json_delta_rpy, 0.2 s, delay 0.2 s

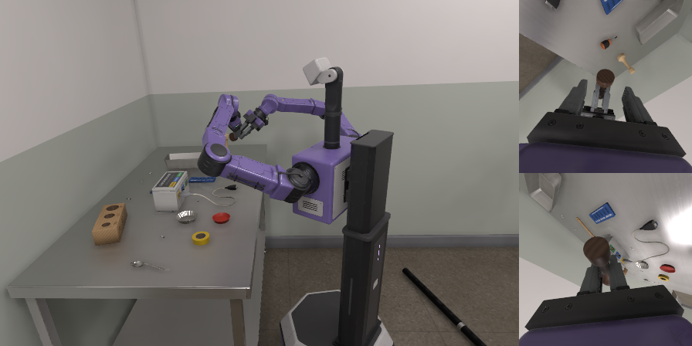R 551 -18 236, 46 60 -65, -82 0 -57, 18. L 517 69 285, 48 -55 -68, 82 0 57, 64. Base. Camera -534 1150 677, 59 -71 -38, -78 -63 -4

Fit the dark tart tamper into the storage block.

{"right": {"grip": 0.00}, "left": {"position": {"x": 0.6, "y": -1.5, "z": 0.6}}, "base": {"forward": 15.4, "left": 0.3, "turn_left": 2.7}}
